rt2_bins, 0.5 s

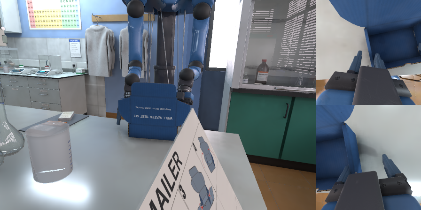R 527 -221 832, 43 -7 -90, -13 -99 1, 81. L 566 31 880, 50 -19 -84, -49 -87 -9, 38. Base. Camera 1396 -112 1167, -96 4 -26, 4 100 3

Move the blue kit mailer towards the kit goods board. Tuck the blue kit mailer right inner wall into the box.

0 129 136 132 129 132 128 42 126 121 133 127 128 128 157 128 128 128
